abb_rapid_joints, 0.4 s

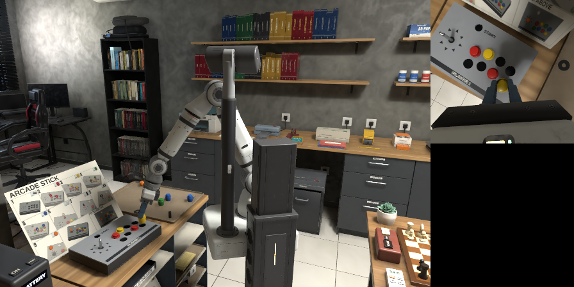R joints -89 19 127 -1 13 1, 70 486 906, 1 36 -93, 100 -3 0, 23. Torso joints 459. Base. Camera -1149 393 1533, 95 -17 -27, -18 -98 0
MoveAbsJ [-88.9,18.6,126.7,-1.0,13.4,1.2], vmax, fine, tool0;
g_MoveTo 22.8;
Set_torso [459.5];
Set_base [0.0,0.0,0.0];

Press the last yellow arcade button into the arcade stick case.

MoveAbsJ [-89.0,21.5,126.6,-2.0,11.6,2.3], vmax, fine, tool0;
g_MoveTo 0.5;
Set_base [0.2,0.0,0.0];
